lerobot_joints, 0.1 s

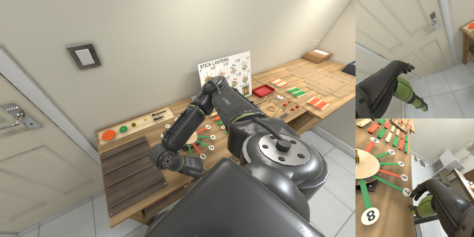R joints 74 41 -116 131 83 -102 -137, 202 -241 29, -3 -5 -100, -58 -81 6, 18, tips 15 30 125, 24 63 126, 6 63 125, -10 40 66, -22 39 59. L joints -24 74 69 113 86 -100 8, 324 494 344, 0 0 -100, -100 0 0, 96, tips 15 12 123, 21 -106 124, 4 -106 125, -13 -107 122, -28 -104 102. Torso joints 445. Base. Head -41 48. Camera 81 -50 606, 50 -44 -74, -66 -75 0
{"right_j1.pos": 74.2, "right_j2.pos": 40.9, "right_j3.pos": -116.4, "right_j4.pos": 130.7, "right_j5.pos": 82.8, "right_j6.pos": -102.0, "right_j7.pos": -137.4, "right_grip.pos": 19, "right_thumb_x.pos": 15.0, "right_thumb_y.pos": 30.4, "right_thumb_z.pos": 124.5, "right_index_x.pos": 23.6, "right_index_y.pos": 63.3, "right_index_z.pos": 125.5, "right_middle_x.pos": 6.3, "right_middle_y.pos": 63.0, "right_middle_z.pos": 125.4, "right_ring_x.pos": -9.9, "right_ring_y.pos": 40.3, "right_ring_z.pos": 66.2, "right_little_x.pos": -21.5, "right_little_y.pos": 39.2, "right_little_z.pos": 59.5, "left_j1.pos": -24.2, "left_j2.pos": 73.5, "left_j3.pos": 69.3, "left_j4.pos": 113.5, "left_j5.pos": 85.6, "left_j6.pos": -99.7, "left_j7.pos": 8.1, "left_grip.pos": 100, "left_thumb_x.pos": 15.0, "left_thumb_y.pos": 12.0, "left_thumb_z.pos": 123.1, "left_index_x.pos": 21.1, "left_index_y.pos": -105.6, "left_index_z.pos": 124.2, "left_middle_x.pos": 4.0, "left_middle_y.pos": -106.2, "left_middle_z.pos": 125.3, "left_ring_x.pos": -12.6, "left_ring_y.pos": -106.9, "left_ring_z.pos": 121.5, "left_little_x.pos": -28.2, "left_little_y.pos": -104.4, "left_little_z.pos": 102.2, "t1.pos": 444.6, "forward.pos": 0.0, "left.pos": 0.0, "turn_left.pos": 0.0, "pan.pos": -41.1, "tilt.pos": 47.9}

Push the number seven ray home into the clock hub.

{"right_j1.pos": 74.4, "right_j2.pos": 41.3, "right_j3.pos": -116.5, "right_j4.pos": 130.6, "right_j5.pos": 82.7, "right_j6.pos": -102.1, "right_j7.pos": -138.1, "right_grip.pos": 18, "right_thumb_x.pos": 14.8, "right_thumb_y.pos": 30.4, "right_thumb_z.pos": 124.5, "right_index_x.pos": 23.8, "right_index_y.pos": 62.8, "right_index_z.pos": 125.0, "right_middle_x.pos": 6.3, "right_middle_y.pos": 62.9, "right_middle_z.pos": 125.1, "right_ring_x.pos": -9.9, "right_ring_y.pos": 40.3, "right_ring_z.pos": 66.3, "right_little_x.pos": -21.3, "right_little_y.pos": 39.2, "right_little_z.pos": 59.8, "left_j1.pos": -24.2, "left_j2.pos": 73.5, "left_j3.pos": 69.3, "left_j4.pos": 113.5, "left_j5.pos": 85.6, "left_j6.pos": -99.6, "left_j7.pos": 8.1, "left_grip.pos": 100, "left_thumb_x.pos": 15.0, "left_thumb_y.pos": 12.0, "left_thumb_z.pos": 123.1, "left_index_x.pos": 21.1, "left_index_y.pos": -105.6, "left_index_z.pos": 124.2, "left_middle_x.pos": 4.0, "left_middle_y.pos": -106.2, "left_middle_z.pos": 125.3, "left_ring_x.pos": -12.6, "left_ring_y.pos": -106.9, "left_ring_z.pos": 121.5, "left_little_x.pos": -28.2, "left_little_y.pos": -104.4, "left_little_z.pos": 102.2, "t1.pos": 444.6, "forward.pos": 0.0, "left.pos": 0.0, "turn_left.pos": 0.0, "pan.pos": -41.0, "tilt.pos": 47.9}
